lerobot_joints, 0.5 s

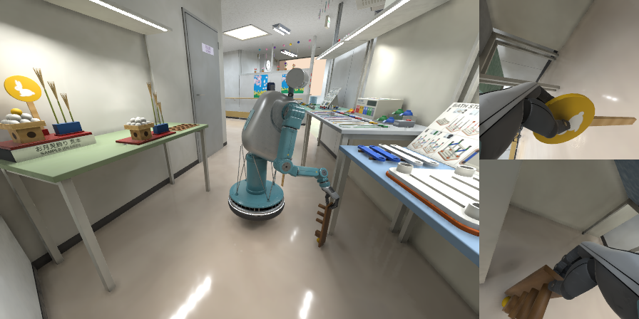R joints 10 13 -10 97 -26 -68 77, 446 -324 336, -5 2 -100, 57 -82 -5, 6, tips 15 33 124, 22 53 125, 4 55 125. L joints -2 27 -24 101 -38 -73 68, 338 381 337, -22 43 -88, -87 -49 -2, 4, tips 16 -35 124, 22 -53 126, 4 -54 125. Torso joints 20. Base. Camera -143 -1255 1036, 1 93 -37, 100 -1 -1
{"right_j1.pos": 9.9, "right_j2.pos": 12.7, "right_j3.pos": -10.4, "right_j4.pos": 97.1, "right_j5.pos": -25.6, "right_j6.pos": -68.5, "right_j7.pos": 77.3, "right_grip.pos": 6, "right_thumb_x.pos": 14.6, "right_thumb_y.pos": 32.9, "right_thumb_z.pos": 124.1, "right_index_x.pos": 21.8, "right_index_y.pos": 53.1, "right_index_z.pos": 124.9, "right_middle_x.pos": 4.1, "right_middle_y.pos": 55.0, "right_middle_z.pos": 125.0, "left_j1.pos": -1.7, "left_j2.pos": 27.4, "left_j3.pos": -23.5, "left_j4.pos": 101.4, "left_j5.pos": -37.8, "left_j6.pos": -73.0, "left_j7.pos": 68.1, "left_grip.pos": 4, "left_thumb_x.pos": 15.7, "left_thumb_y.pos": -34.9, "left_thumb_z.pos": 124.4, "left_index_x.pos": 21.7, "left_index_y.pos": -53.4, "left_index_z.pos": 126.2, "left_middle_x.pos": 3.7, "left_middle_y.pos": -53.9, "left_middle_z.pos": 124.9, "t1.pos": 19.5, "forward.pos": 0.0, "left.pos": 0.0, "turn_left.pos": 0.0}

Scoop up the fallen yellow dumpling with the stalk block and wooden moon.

{"right_j1.pos": 9.9, "right_j2.pos": 12.7, "right_j3.pos": -10.4, "right_j4.pos": 97.3, "right_j5.pos": -25.5, "right_j6.pos": -68.7, "right_j7.pos": 77.1, "right_grip.pos": 0, "right_thumb_x.pos": 19.2, "right_thumb_y.pos": 61.3, "right_thumb_z.pos": 112.5, "right_index_x.pos": 18.8, "right_index_y.pos": 30.1, "right_index_z.pos": 112.3, "right_middle_x.pos": 4.7, "right_middle_y.pos": 45.1, "right_middle_z.pos": 119.9, "left_j1.pos": -1.7, "left_j2.pos": 27.4, "left_j3.pos": -23.5, "left_j4.pos": 101.4, "left_j5.pos": -37.8, "left_j6.pos": -73.0, "left_j7.pos": 68.1, "left_grip.pos": 0, "left_thumb_x.pos": 16.9, "left_thumb_y.pos": -50.9, "left_thumb_z.pos": 118.6, "left_index_x.pos": 20.5, "left_index_y.pos": -44.1, "left_index_z.pos": 123.2, "left_middle_x.pos": 4.2, "left_middle_y.pos": -47.5, "left_middle_z.pos": 121.6, "t1.pos": 19.6, "forward.pos": -24.1, "left.pos": 30.1, "turn_left.pos": 0.0}
